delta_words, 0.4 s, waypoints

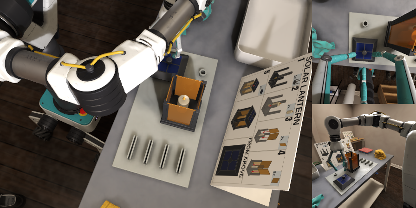R 55 885 593, 0 100 -1, -66 -1 -75, 57, tips 0 -35 199, 30 18 199, -30 17 199. Camera 1027, 1 92 39, 100 -1 0

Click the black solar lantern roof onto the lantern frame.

R left 1 down 51 away 1 cw 5 open 1t500500500i501500500m499500500
